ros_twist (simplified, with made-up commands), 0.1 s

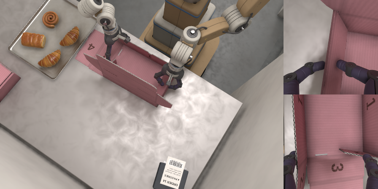R 428 -128 75, 15 24 -96, 99 -6 14, 126, tips 0 -74 146, 0 75 147. L 452 133 56, 37 1 -93, 20 -98 7, 18, tips 0 18 136, 0 -17 134. Base. Camera 780 220 1360, -18 -12 -98, -52 85 -1

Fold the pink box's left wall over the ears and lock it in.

right_twist: {linear: {x: 0.000, y: 0.000, z: 0.000}, angular: {x: 0.00, y: 0.00, z: 0.00}}
right_gripper: {position: 0.117}
right_thumb: {thumb_x: 0.000, thumb_y: 0.000, thumb_z: 0.000}
right_index: {index_x: 0.000, index_y: 0.000, index_z: 0.000}
left_twist: {linear: {x: 0.004, y: 0.008, z: -0.029}, angular: {x: 0.12, y: -0.12, z: -0.24}}
left_gripper: {position: 0.000}
left_thumb: {thumb_x: 0.000, thumb_y: 0.015, thumb_z: 0.001}
left_index: {index_x: 0.000, index_y: -0.059, index_z: 0.026}
cmd_vel: {linear: {x: 0.000, y: 0.000}, angular: {z: 0.00}}
